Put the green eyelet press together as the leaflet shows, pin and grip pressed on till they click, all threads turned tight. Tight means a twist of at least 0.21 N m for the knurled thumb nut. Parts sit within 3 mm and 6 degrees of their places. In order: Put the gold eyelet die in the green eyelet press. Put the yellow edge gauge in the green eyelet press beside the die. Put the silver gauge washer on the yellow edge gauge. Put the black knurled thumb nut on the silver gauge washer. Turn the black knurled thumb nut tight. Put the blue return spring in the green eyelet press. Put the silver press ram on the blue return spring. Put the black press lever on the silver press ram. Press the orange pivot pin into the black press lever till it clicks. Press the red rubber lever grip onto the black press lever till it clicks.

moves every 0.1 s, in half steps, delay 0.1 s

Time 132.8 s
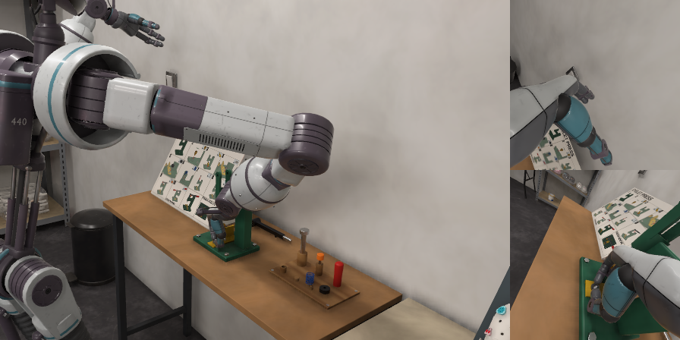C520 R481708641502600507473494596005t524539633i527573635m509555582e535588534 L411553768596527490504455411119t521514652i530370654m506370654e305618706

Rt500495500i499504500
Rt500492502i498509500m500500503
Rt500493501i498509500m500499506
Rt500495501i499505500m500500507
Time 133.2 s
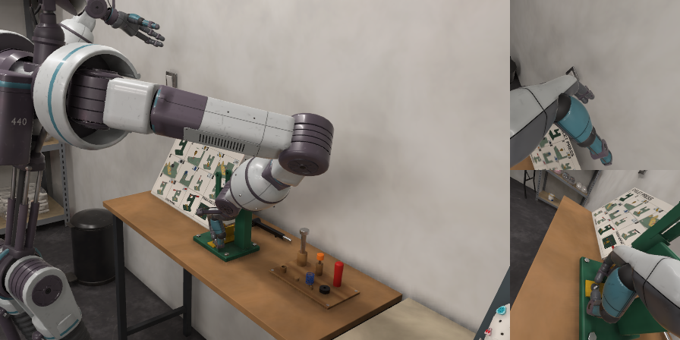C520 R481708641502600507473494596011t524535633i526578635m509555583e535588534 L411553768596527490504455411119t521514652i530370654m506370654e305618706

Ri500500499m500500506
Ri500498500m500500504
hold
Rm500500501
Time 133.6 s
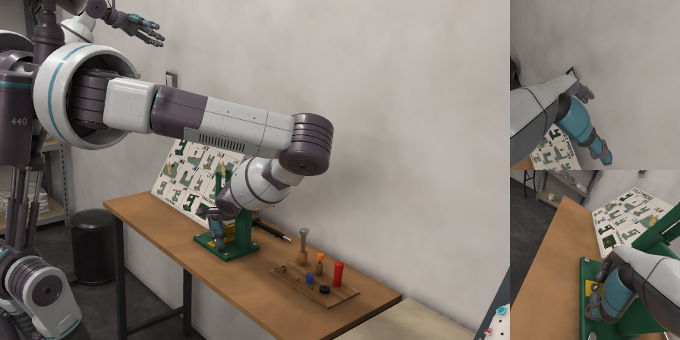C520 R481708641502600507473494596016t524532633i526582635m509554592e535588534 L411553768596527490504455411119t521514652i530370654m506370654e305618706

Rt501499501m500500501
hold
Rt501500501
R500500500
R500488500
R500472500t500500501
R500456494t499501500e504466489
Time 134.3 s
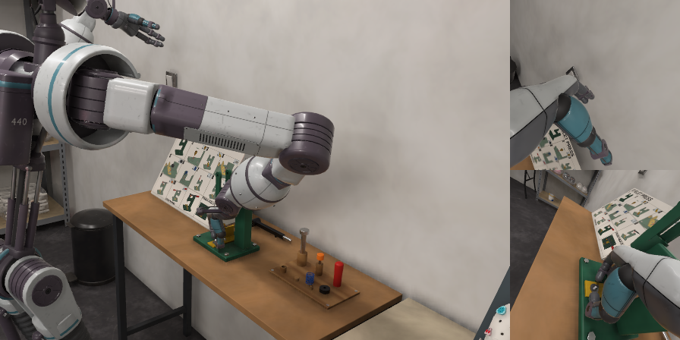C520 R481706641502600507473494596016t525532634i526581635m509554593e535587534 L411553768596527490504455411119t521514652i530370654m506370654e305618706

R501448486t499503500e504458481
R500450472t500503499e502464462
R501456460e497478440
R501462457
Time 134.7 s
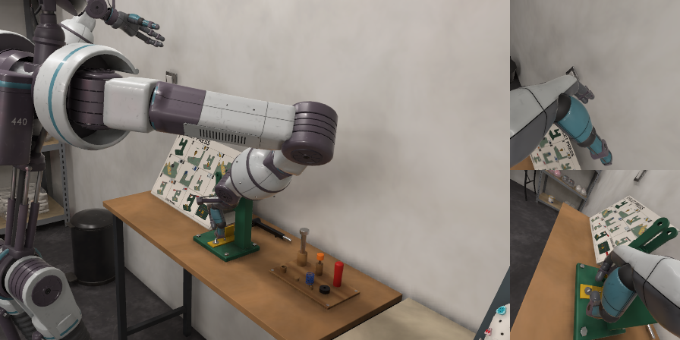C520 R481696637502600508473493596013t524535633i526581635m509554593e536580528 L411553768596527490503455411119t521514652i530370654m506370654e305618706

R500470463
R500484479e494496468
R500496494e497504484
Re500502500
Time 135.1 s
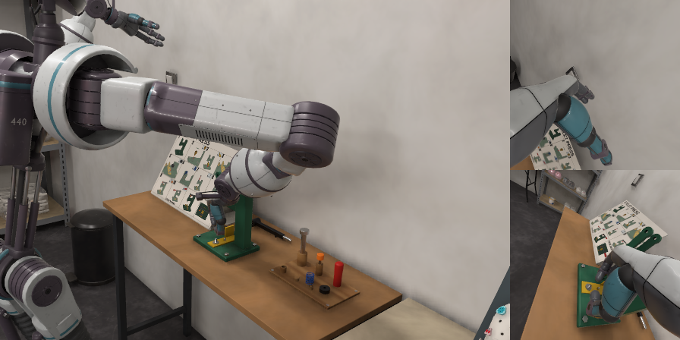C520 R481691630502600507473493596012t524535633i526581635m509554593e534578517 L411552768596527490503455411119t521514652i530370654m506370654e305618706

hold
hold
Rt500497505i499505507
Rt500484516i497520517
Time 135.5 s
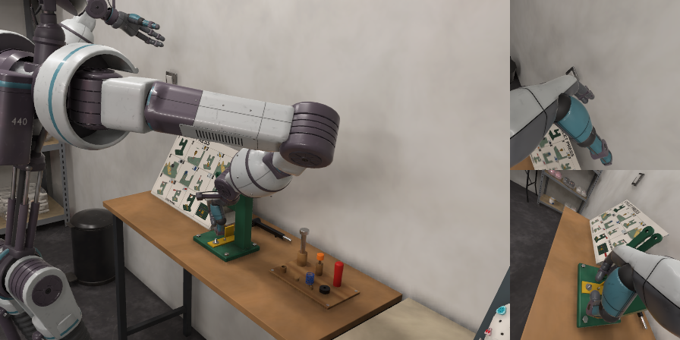C520 R481691631502600507473494596013t524535633i526582636m509554593e534577517 L411553768596527490504455411119t521514652i530370654m506370654e305618706

Rt499467519i496536517
Rt501459512i498535508
R500500500t499469503i500525500
Rt497485498i500511498
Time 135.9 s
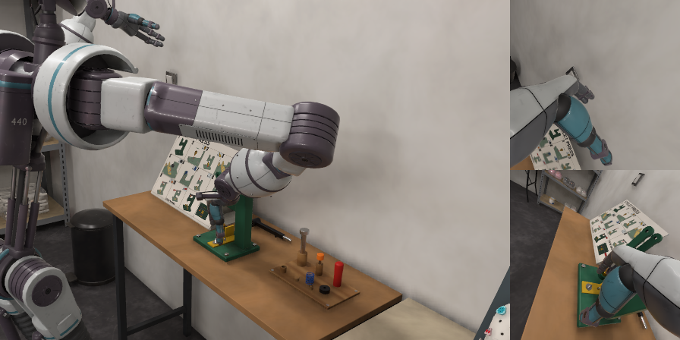C520 R481691630502600507473494596072t524495654i522622654m509554593e534577517 L411553768596527490504455411119t521514652i530370654m506370654e305618706

Rt497495498
hold
Rt500499500
hold
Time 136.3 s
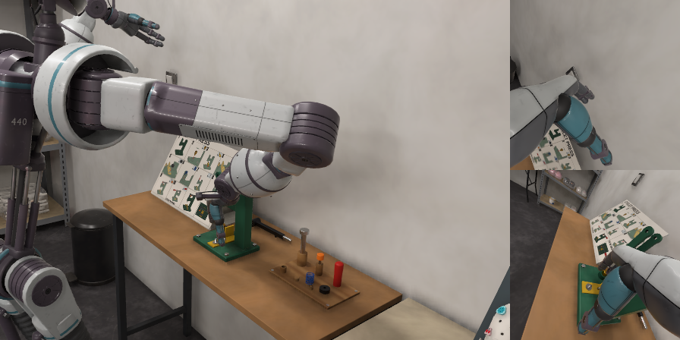C520 R481691630502600507473494596085t521486652i521630653m509554593e534577517 L411553768596527490504455411119t521514652i530370654m506370654e305618706

hold
hold
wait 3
R512500480500502497500t500502501i500491502
R525500458503506495500t500505501i500488502
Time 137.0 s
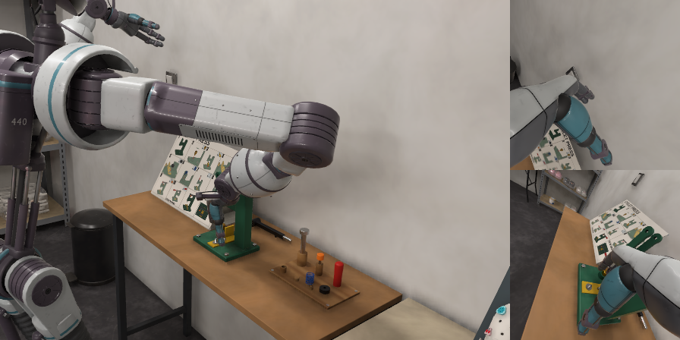C520 R481691630502600507473494596085t522487652i521629653m509554593e534577516 L411553768596527490504455411119t521514652i530370654m506370654e305618706

R541500440504510492500t500508501i500487501e475508408
R550500429502512490500t500509500i500489500
R557500425502514487500t499510500i500490500
R561500430503516485500t500510500i500490500
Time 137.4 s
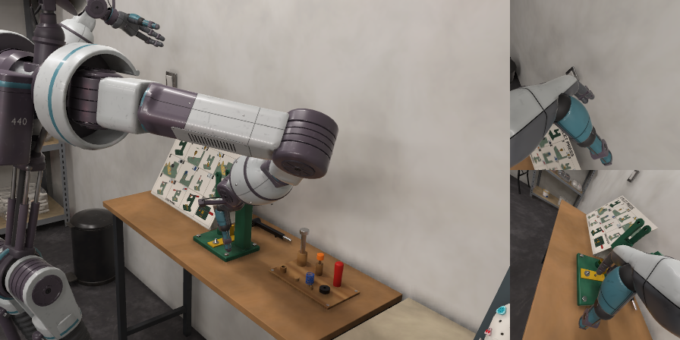C520 R489690619508599509479493597068t522495653i522613655m509554593e530578501 L411552768596527490503455411119t521514652i530370654m506370654e305618706

R565502437501520483500t500510500i500490500
R569502442501522483500t500511500i500490500
R573502447500524482500t500511500i500495500
R577502451499526483500t500511500i500495500
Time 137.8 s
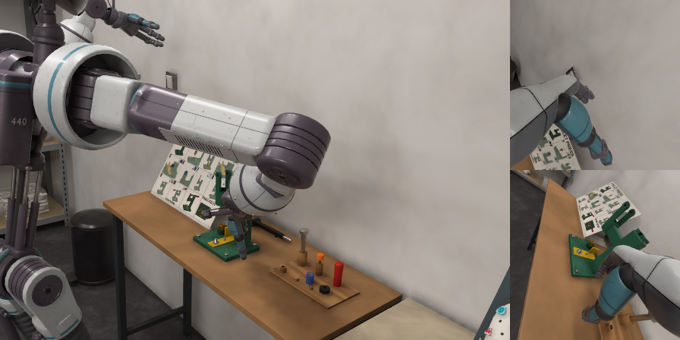C520 R506690603522597508494493600046t522510653i522599655m509554593e521576481 L411553768596527490503455411119t521514652i530370654m506370654e305618706

R579502457499526483500t499500500i500499500
R580504459499526483500t500502500i500494500m500500498
R581502463499524483500t500501500i500499500m500501500
R583502464497524484500t500505500i500499500m500500501
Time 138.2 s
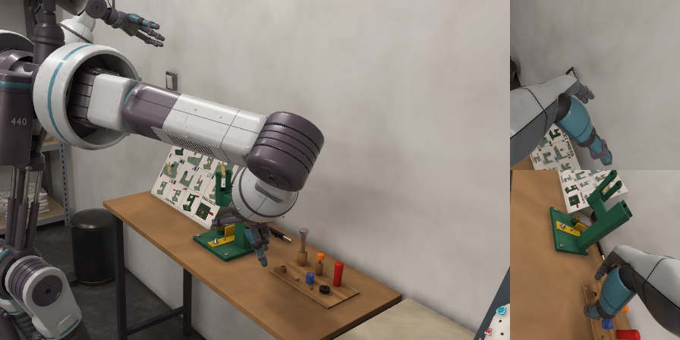C520 R521691595534594503510494599040t521515653i522595655m509554592e518574476 L411553768596527490503455411119t521514652i530370654m506370654e305618706

R583504464497522484500t500505500m500500501
R584504463496522485500t500501500i500498500
R586504462495520488500t500503500i500494500m500500498
R584504463497518490500t500502500i499500500m499500500
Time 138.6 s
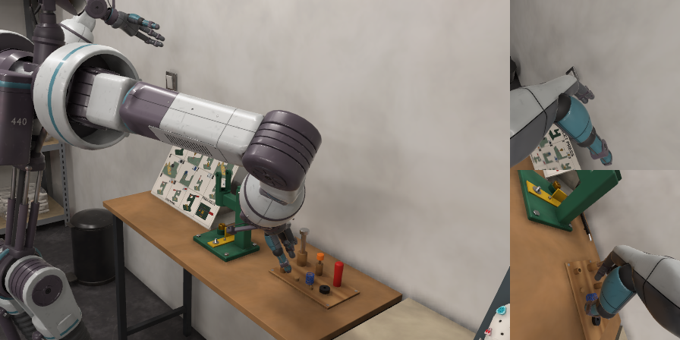C520 R539691586543590495525494597034t521520653i522594655m509554593e517573474 L411553768596527490504455411119t521514652i530370654m506370654e305618706

R578508463497516490500i500502500m500500501
R569516468497514490500
R546528480
R524536491499504498500
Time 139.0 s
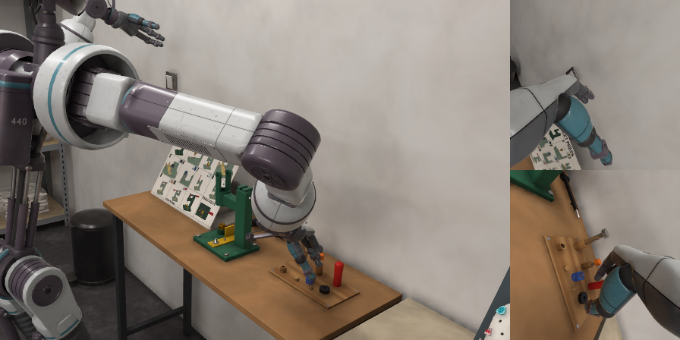C520 R556693578548587487536494593032t521522653i522594655m508554593e517573473 L411553768596527490504455411119t521514652i530370654m506370654e305618706

R509524498
R501508502
hold
hold
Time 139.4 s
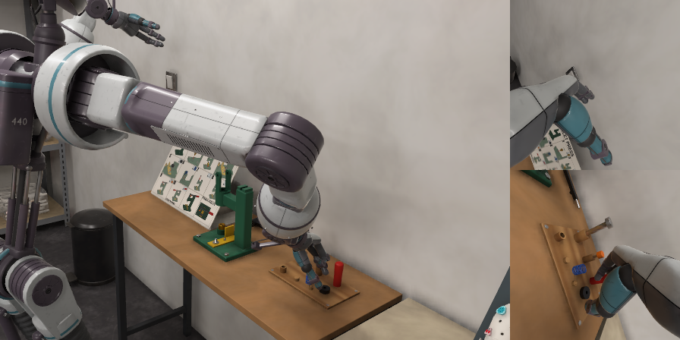C520 R559698577548586486538494592032t521522653i522594655m509554593e518574476 L411553768596527490504455411119t521514652i530370654m506370654e305618706

hold
hold
hold
hold
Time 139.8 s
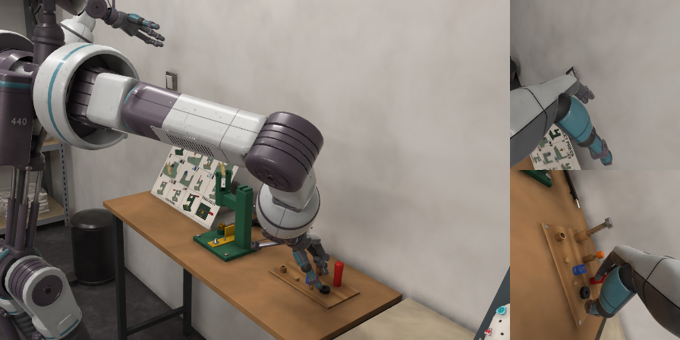C520 R559698577548586486538494592032t521522653i522594655m509554593e518574476 L411553768596527490504455411119t521514652i530370654m506370654e305618706

R502508499t500503500i500497500
R506518498
R510528497499500498500t501508499i501492499m500500497
R510532497t500502500i500498500m499500500
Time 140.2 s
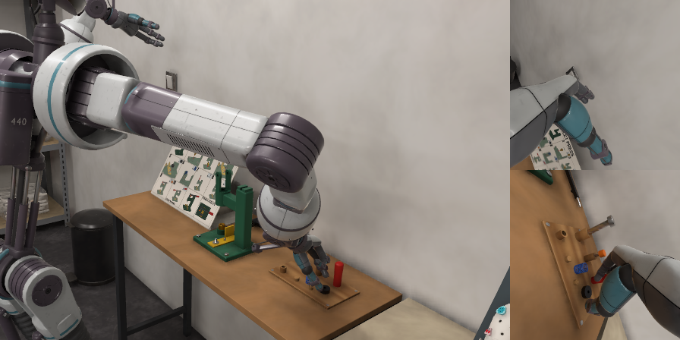C520 R560700577549586486538494592029t521524653i522592655m509554593e519575477 L411553768596527490504455411119t521514652i530370654m506370654e305618706

R509530495t500503500i500496500m499500500
R506524498t500498500i500502500m500500502
R503514497t500499500
hold
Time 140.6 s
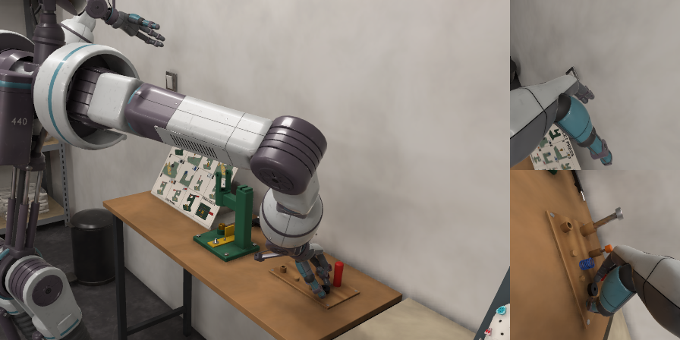C520 R562705576549586485538494592025t521527653i522589654m508554593e521577480 L411553768596527490504455411119t521514652i530370654m506370654e305618706

Rt501498501
R502504499
Rt501499501
Rt501503500i500497500
R502504499501500502500t501504500
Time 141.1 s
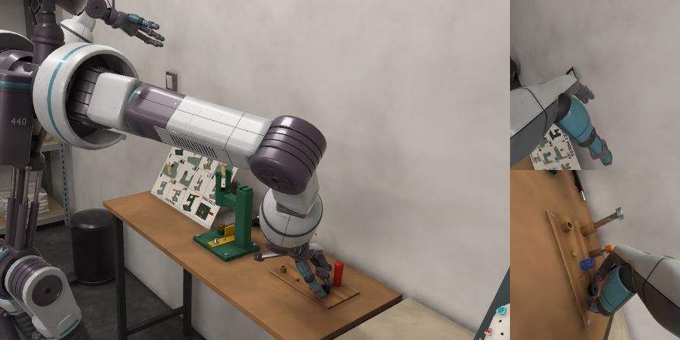C520 R562705576549586485538495592024t520528653i522590654m508554593e521577480 L411553768596527490504455411119t521514652i530370654m506370654e305618706

Rt501504500i500497500
Rt502504500i500497500
Rt502504500i500497500
Rt502505500i500497500
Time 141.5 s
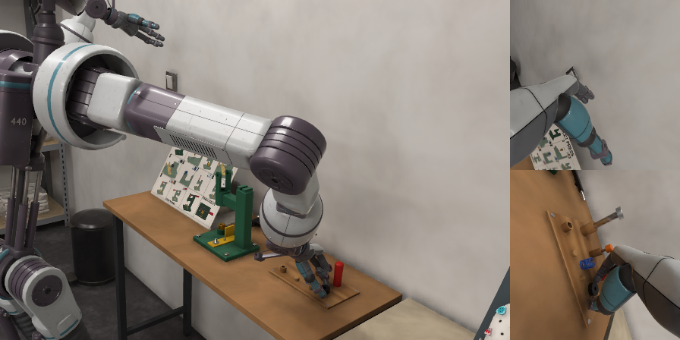C520 R562705576548586485538495592020t520530653i523586654m508554593e521577480 L411553768596527490504455411119t521514652i530370654m506370654e305618706

Rt502505500i500497500
Rt502505500i500497500
Rt502505500i500497500
Rt502505500i500501500
R500504500499500498500t502504499i500498500m500500499
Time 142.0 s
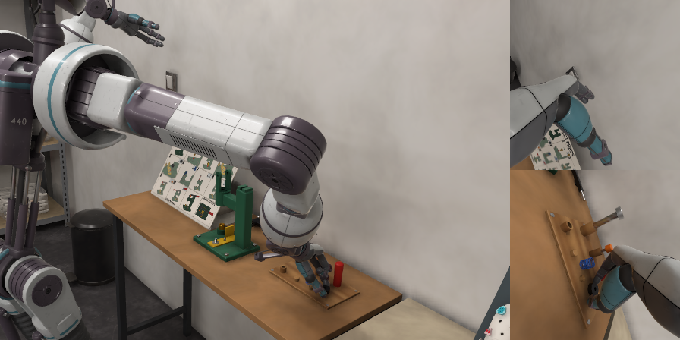C520 R562706576548586485538495592015t519533653i523584655m508554593e521577480 L411553768596527490504455411119t521514652i530370654m506370654e305618706

Rt503510497i501491498m500500497
Rt503515496i502484496m500499496
Rt503517496i502483496m500500496
R500500500m500500496
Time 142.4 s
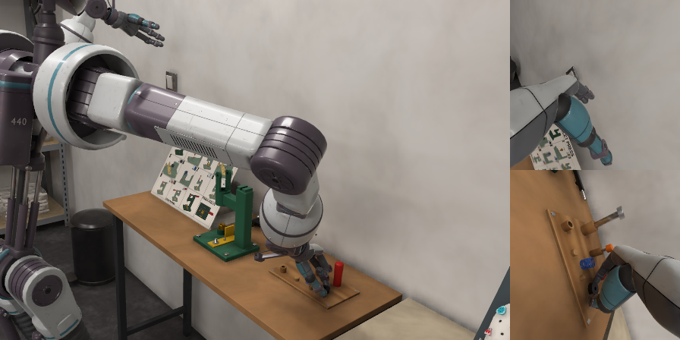C520 R562706576549586484538495592012t520536653i523582654m508554591e521578480 L411553768596527490504455411119t521514652i530370654m506370654e305618706

R500484500i502484496m500500496
R496466501503498500500t503514496i502487496m500500496
R473448505506490498500t502509498i501492498m500500496
R445442510506480495500t502507499i501494499m500500496
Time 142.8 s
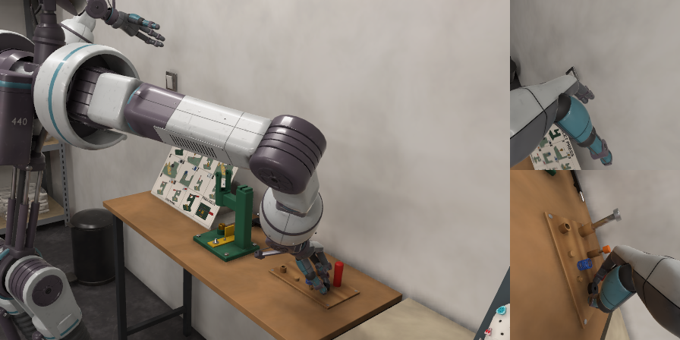C520 R561701576549586486537494593012t520536653i523582654m509554585e519575476 L411553768596527490504455411119t521514652i530370654m506370654e305618706

R422444516508470494500m500500496
R409452522509466492500t501509498i501491498
R405464527510464494500t501511497i502489497m500501498
R410474536509462495500t501513497i502487497m500501498
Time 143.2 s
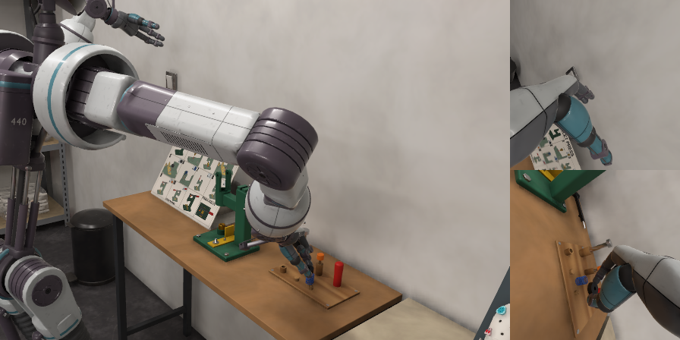C520 R547691580555584500519488597013t521535653i523583655m509554580e514571470 L411552768596527490503455411119t521514652i530370654m506370654e305618706

R415484545507462496500t501514496i502486496m500501499
R420492551506462498500t502516496i502485496
R425500560504460499500t502517495i502484495
R429506565503460500500
